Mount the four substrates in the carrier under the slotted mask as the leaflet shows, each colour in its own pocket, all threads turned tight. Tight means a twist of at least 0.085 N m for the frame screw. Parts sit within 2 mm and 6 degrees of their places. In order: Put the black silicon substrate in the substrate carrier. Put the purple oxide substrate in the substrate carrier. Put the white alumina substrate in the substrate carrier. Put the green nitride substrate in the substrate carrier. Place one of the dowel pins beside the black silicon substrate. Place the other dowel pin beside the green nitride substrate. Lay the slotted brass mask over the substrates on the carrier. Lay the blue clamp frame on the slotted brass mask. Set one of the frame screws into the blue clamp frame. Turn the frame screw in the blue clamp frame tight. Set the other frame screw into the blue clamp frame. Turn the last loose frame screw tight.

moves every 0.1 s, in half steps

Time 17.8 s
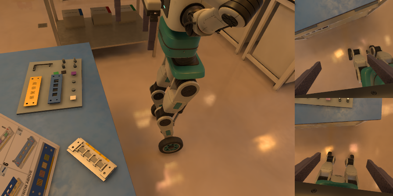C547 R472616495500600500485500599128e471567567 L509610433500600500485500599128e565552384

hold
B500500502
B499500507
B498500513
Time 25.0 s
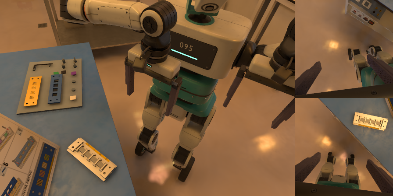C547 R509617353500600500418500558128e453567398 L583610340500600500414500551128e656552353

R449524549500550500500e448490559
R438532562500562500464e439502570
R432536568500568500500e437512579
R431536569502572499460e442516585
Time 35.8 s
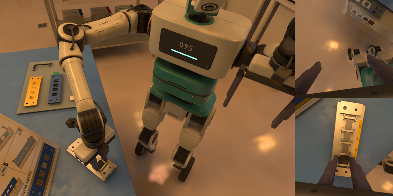C547 R470681330500600500559500581033e444594398 L583610340500600500414500551128e656552353

hold
hold
hold
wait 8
R498500501500500500509
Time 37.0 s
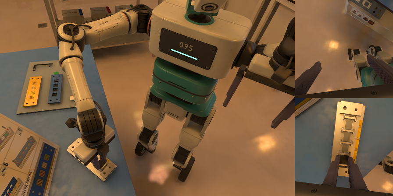C547 R470681330500600500559500581022e444594398 L583610340500600500414500551128e656552353

hold
hold
hold
hold
hold
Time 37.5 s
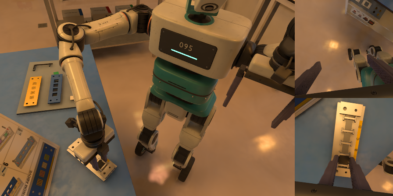C547 R470681330500600500559500581031e444594398 L583610340500600500414500551128e656552353

R498480504
R493460514500502500500e488470518
R482458544500508500500
R468470575500512500500
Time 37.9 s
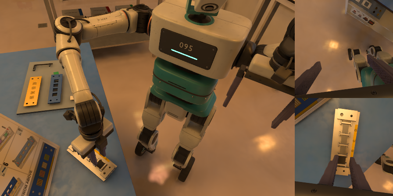C547 R468675335500600500561500579031e441589402 L583610340500600500414500551128e656552353

R458486591500514500500
R457496597502516499503
R458500599502516499500
R456500600502516499500
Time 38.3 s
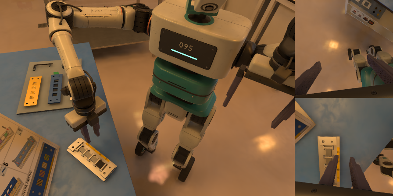C547 R459673356500600499570501571031e430586423 L583610340500600500414500551128e656552353

R456502600502516499500
R456502600502516499500e479500604
R457500597503516501500
R457500597503516501500
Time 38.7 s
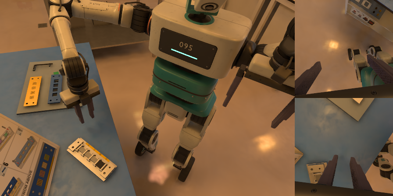C547 R449673377500600499578500562034e424587447 L583610340500600500414500551128e657552353

R456502600503516501500
R458500599502516499500
R457500597503516501500
R457502597501516502500
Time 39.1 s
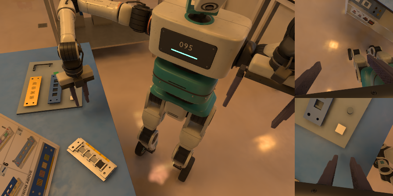C547 R440673399500600499585500552034e427593473 L583610340500600500414500551128e657552353

R455502598501516502500
R455500598503516501500
R457500597502514499500e559546590
R457500597503516501500e563546583
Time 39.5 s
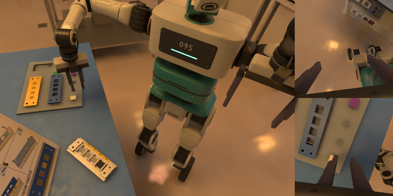C547 R430673421500600499591500542034e439603496 L583610340500600500414500551128e656552353

R457500597503516501500e564540570
R455500598501516502500e567534559
R457502597503516501500e561524551
R458502591503514501500e553518539
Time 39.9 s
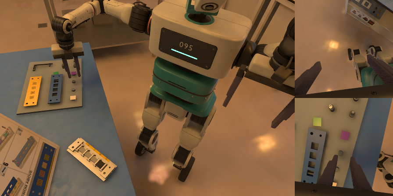C547 R421673442500600499595500530034e454611510 L583610340500600500414500551128e656552353

R466504574503512501500e540514526
R475506553501508502500
R486508526501504502500
R496508508
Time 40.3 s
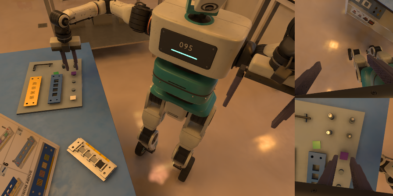C547 R415674454500600499597500524034e461613515 L583610340500600500414500551128e656552353

hold
hold
hold
R500512500500502500500
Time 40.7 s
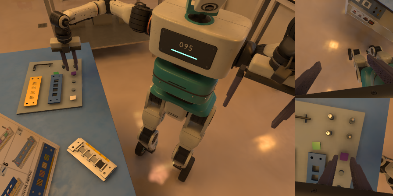C547 R415675455500600500597501523034e461613515 L583610340500600500414500551128e656552353

R502524499502504499500
R502526499
R500522500
R498518501
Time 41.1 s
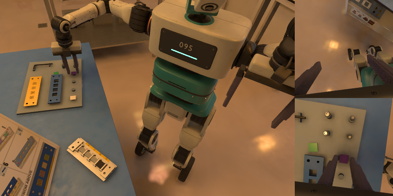C547 R415681455500600501598500522034e460612515 L583610340500600500414500551128e656552353

R500514500
R500508500
Re503506501
hold
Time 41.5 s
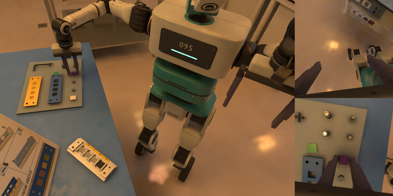C547 R415682455500600500598500522034e460613515 L583610340500600500414500551128e656552353

R500500500500500500485
hold
hold
hold
hold
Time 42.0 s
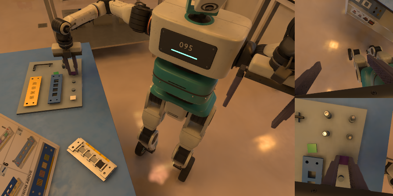C547 R415682455500600501598500522024e460613514 L583610340500600500414500551128e656552353

hold
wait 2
R502478496
R505458487500498500500
R518456459500492500500e475494485
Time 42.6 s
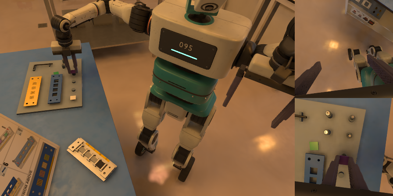C547 R416677453500600500597500522024e460612514 L583610340500600500414500551128e656552353

R529466429500488500500e459496472
R534482412500486500500
R537494405499484498500
R540500405499482498500
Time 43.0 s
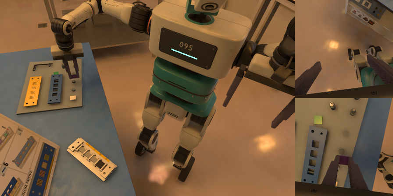C547 R423673435500600501595500533024e448608506 L583610340500600500414500551128e656552353

R539500404499482498500
R540500403497484499500
R540500403497484499500
R539500404497484499500
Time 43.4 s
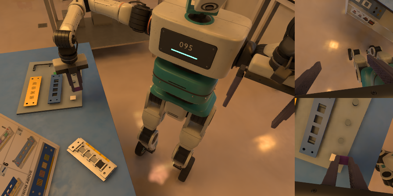C547 R432673414500600501589500545024e434599488 L583610340500600500414500551128e656552353

R537500402499484498500
R537500402499482498500
R537500402497482499500e475460389
R539500404497484499500
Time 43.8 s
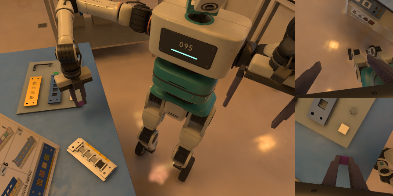C547 R440673392500600501583499556024e425590464 L583610340500600500414500551128e656552353

R539498404497484499500
R539500404497484499500
R537498402497484499500
R539498404498482501500
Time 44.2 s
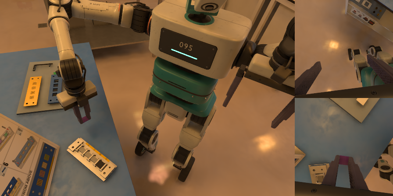C547 R449673371500600501575499566024e425586439 L583610340500600500414500551128e656552353

R539500404498482501500e525492398
R539500404497484499500e531494404
R539500404497484499500
R537504405498484501500
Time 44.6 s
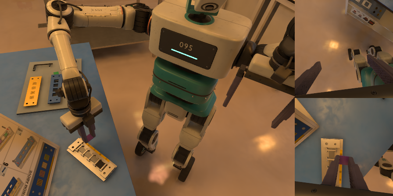C547 R458673349500600500566500575024e432585417 L583610340500600500414500551128e656552353

R535512413498484501500
R523524438497488499500
R512532465497494499500
R504526485
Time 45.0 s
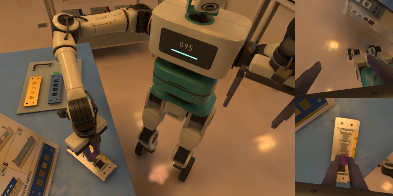C547 R464678335500600500559500581024e440590404 L583610340500600500414500551128e656552353

R498514497
R498506501
hold
hold
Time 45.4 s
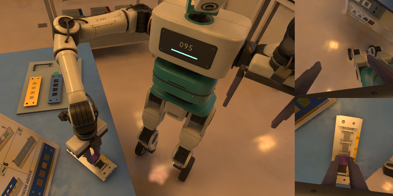C547 R464680335500600500559500581024e440591403 L583610340500600500414500551128e656552353

R500504500
R499506498
R500510500
R500510500500500500510
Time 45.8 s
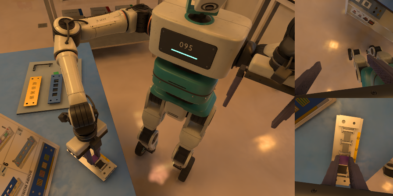C547 R464681335500600500559500581024e440591403 L583610340500600500414500551128e656552353

R500506500500500500504
hold
hold
hold
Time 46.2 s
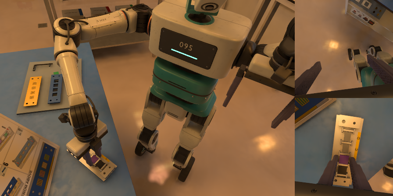C547 R464681335500600500559500581030e440592403 L583610340500600500414500551128e656552353

hold
hold
hold
R496482505
R493462514500504500500
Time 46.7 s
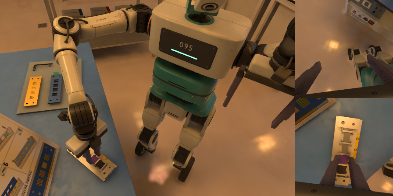C547 R463679336500600500559500581028e440591403 L583610340500600500414500551128e656552353

R479458541500512500500
R465470570500518500504
R456484585500522500500e459478581
R454494592502524499506
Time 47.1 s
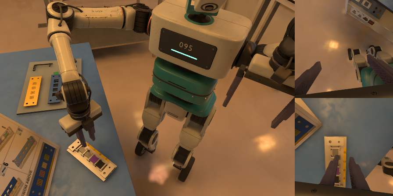C547 R455673351500600499570501571028e432586417 L583610340500600500414500551128e656552353

R455500594502526499500
R452502593503526501500
R452500593503524501500
R454500592503524501500
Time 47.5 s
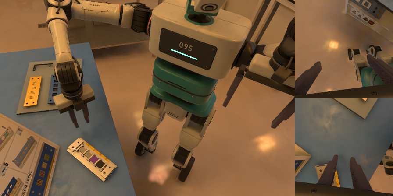C547 R445673372500600499583500556034e425586439 L583610340500600500414500551128e656552353

R455500594502524499500
R455500594502524499500
R454500592503526501500e507514599
R454502592503526501500
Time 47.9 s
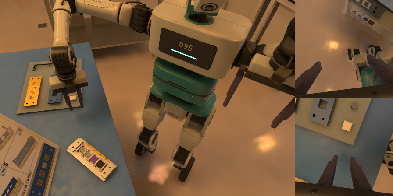C547 R435673392500600500592500539034e425590463 L583610340500600500414500551128e656552353

R455502591500524500500
R457502587501522502500
R464504568503518501500
R475506546503512501500
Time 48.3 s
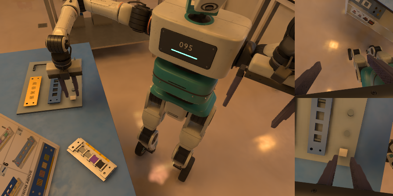C547 R426674409500600500597500524034e431597483 L583610340500600500414500551128e656552353

R487508523503506501500
R496508508
R498506501
R500502500500500500500
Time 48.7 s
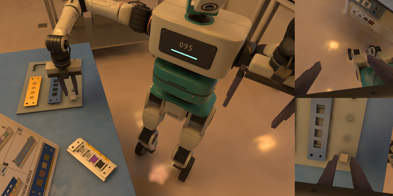C547 R425675411500600501597500523034e432598485 L583610340500600500414500551128e656552353

hold
hold
R502512496500502500500
R501524494
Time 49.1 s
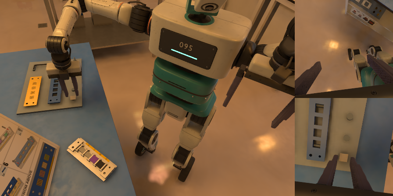C547 R426677411500600500598500522034e432598485 L583610340500600500414500551128e656552353

R501524497500502500500
R499520498
R500516500
R500512500
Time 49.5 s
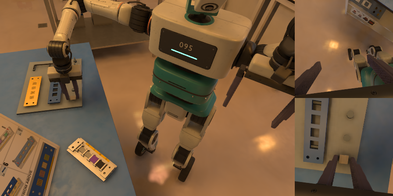C547 R425681411500600500598500521034e431598484 L583610340500600500414500551128e656552353

R500506500
R500502500
hold
R500500500498500501485
hold
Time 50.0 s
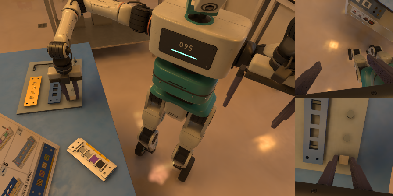C547 R425682411500600500598500521034e431598484 L583610340500600500414500551128e656552353

R500500500500500500500
hold
hold
hold
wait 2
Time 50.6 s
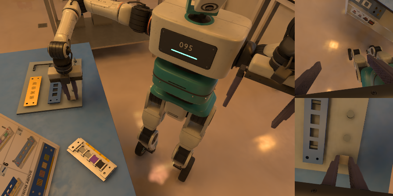C547 R425682411500600500598500521024e431598484 L583610340500600500414500551128e656552353

R501480497500498500500
R505462489500496500500
R519458463500490500500
R528464435500482500500
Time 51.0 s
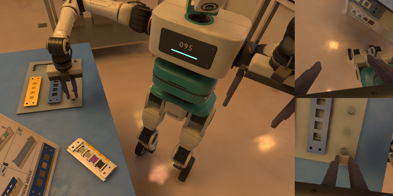C547 R428674405500600499596500527024e430597481 L583610340500600500414500551128e656552353

R536480418502476499500e471462411
R539494411500474500500e475462403
R540498410500474500500e483466403
R541500411499474498500e491472402
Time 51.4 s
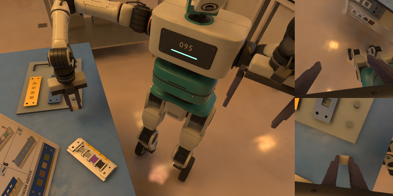C547 R437673385500600501589500546024e425589460 L583610340500600500414500551128e656552353

R542500409497474499500
R540500410497472499500
R540500410499472498500
R540500410500474500500
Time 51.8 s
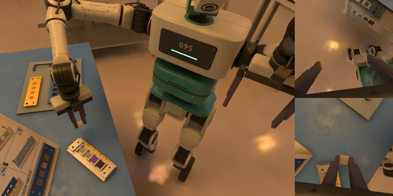C547 R446673365501600501577499563024e426585437 L583610340500600500414500551128e656552353

R539500408498474501500
R539500408497474499500
R538506414497474499500
R535514420498476501500
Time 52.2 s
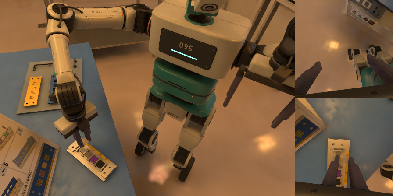C547 R454674346500600501563499577024e432586417 L583610340500600500414500551128e656552353

R525524444498484501500
R513532469497492499500e516512470
R504526488
R501514497
